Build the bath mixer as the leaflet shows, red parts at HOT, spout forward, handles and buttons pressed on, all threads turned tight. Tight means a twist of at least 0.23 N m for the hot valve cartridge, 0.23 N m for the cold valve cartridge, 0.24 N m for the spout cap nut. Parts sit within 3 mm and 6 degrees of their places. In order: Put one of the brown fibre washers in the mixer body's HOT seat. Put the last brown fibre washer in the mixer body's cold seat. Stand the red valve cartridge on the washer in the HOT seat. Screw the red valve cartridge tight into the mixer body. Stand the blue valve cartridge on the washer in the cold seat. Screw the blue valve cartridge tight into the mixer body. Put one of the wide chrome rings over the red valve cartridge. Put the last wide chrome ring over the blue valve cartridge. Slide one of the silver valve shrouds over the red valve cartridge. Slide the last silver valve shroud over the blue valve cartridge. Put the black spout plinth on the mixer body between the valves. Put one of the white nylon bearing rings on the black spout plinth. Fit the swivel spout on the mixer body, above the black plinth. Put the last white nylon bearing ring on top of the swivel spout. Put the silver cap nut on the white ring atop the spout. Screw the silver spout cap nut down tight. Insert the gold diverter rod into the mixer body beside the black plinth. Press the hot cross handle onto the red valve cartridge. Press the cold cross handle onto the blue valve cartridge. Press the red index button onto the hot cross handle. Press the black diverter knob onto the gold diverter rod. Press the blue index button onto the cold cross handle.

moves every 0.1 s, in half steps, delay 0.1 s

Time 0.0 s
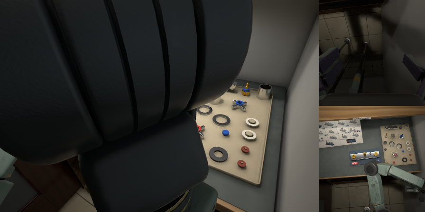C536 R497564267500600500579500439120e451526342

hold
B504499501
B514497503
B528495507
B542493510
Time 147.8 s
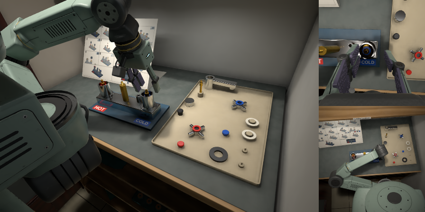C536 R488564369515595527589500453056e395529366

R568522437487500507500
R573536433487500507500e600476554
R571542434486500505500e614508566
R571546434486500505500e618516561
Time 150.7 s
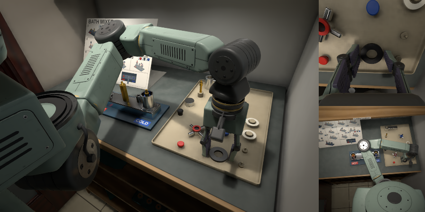C536 R532593327501600500588499453046e464534387

hold
hold
hold
hold
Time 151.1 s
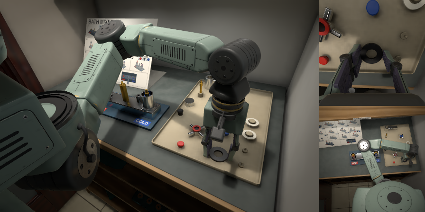C536 R532593327501600500588499453045e464534387

R497488502
R491474509500498500500
R480464520
R467464529501496502500
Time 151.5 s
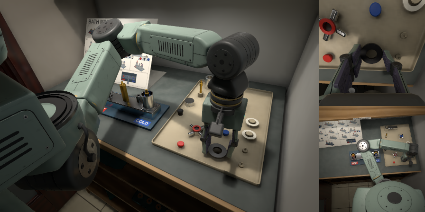C536 R530588329501600500589499454045e461533387

R449462542501496502500
R437458553500496500500
R427456560498496501500
R427458560500494503500
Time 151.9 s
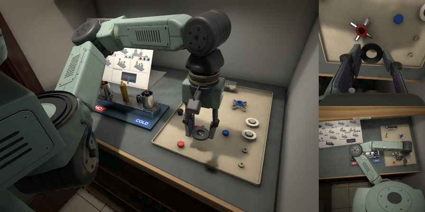C536 R518580339501600499590499457045e442534388

R427458563501494502500e394494480
R427458563501496502500e391482468
R426458561501496502500e397488463
R427458563501494502500e400482454
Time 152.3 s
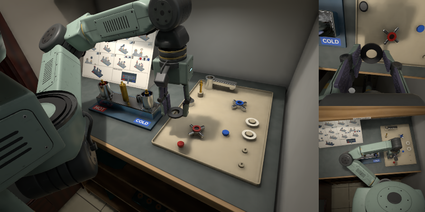C536 R502570352501600500592499460045e419533382

R427458563498494501500e407482449
R424460562500494503500e411478441
R423466565e419488442
R423474565501496502500e428486438
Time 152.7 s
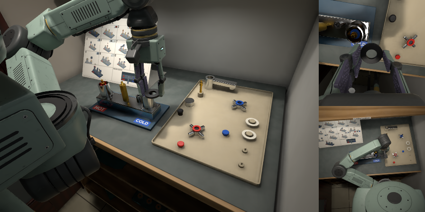C536 R486562366500600499593499464045e400530370

R423476565500494500500e436492442
R423476565501494502500e443482438
R435480557501496502500e458488452
R443486548501496502500e471498467
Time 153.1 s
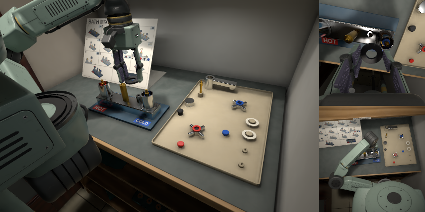C536 R470557379500600499595499467045e388527358

R456494539e477496472
R467504529501498502500e482484468
R480512517e486490478
R490518510502498499500e490504490
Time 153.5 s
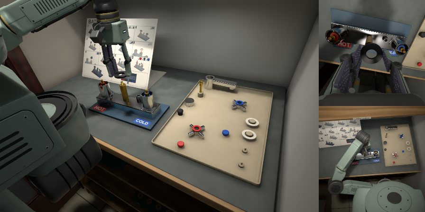C536 R463558385500600499595500469045e384526353

R496514505
hold
hold
hold
R500506500
